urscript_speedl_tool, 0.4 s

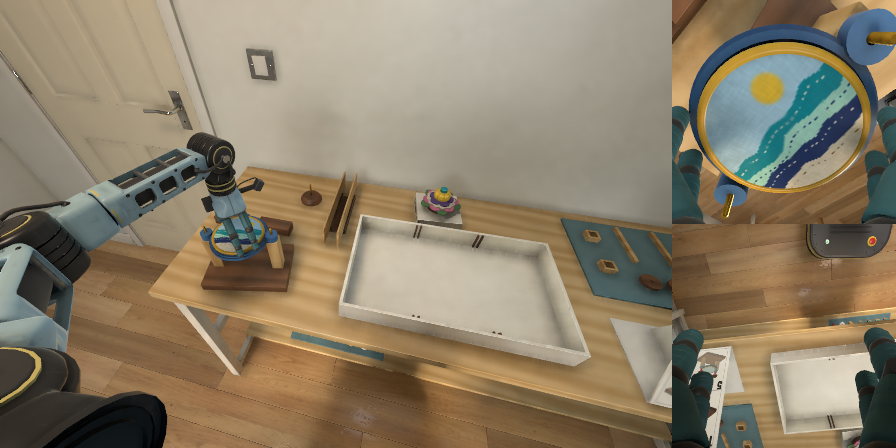R 426 311 36, 0 100 0, -94 0 34, 112, tips 19 -66 131, 19 66 131, -19 66 131, -19 -66 131. L -248 522 480, -1 100 -4, 57 -3 -82, 112, tips 19 73 127, 19 -73 126, -19 -72 128, -19 72 128. Base. Head 20 46. Camera 681, 0 72 70, 100 0 0

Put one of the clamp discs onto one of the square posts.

speedl(in_tool([0.000, 0.000, 0.000, 0.00, 0.00, 0.00]), a=5) # right
rq_move(0) # right
set_thumb([0.000, 0.000, 0.000]) # right
set_index([0.000, 0.000, 0.000]) # right
set_middle([0.000, 0.000, 0.000]) # right
set_ring([0.000, 0.000, 0.000]) # right
speedl(in_tool([-0.002, 0.002, -0.018, 0.00, 0.00, 0.00]), a=5) # left
rq_move(0) # left
set_thumb([0.000, -0.004, 0.002]) # left
set_index([0.000, 0.009, 0.007]) # left
set_middle([0.000, 0.004, 0.003]) # left
set_ring([0.000, -0.004, 0.003]) # left
set_base([0.000, 0.000, 0.000])
set_head([0.00, 0.00])
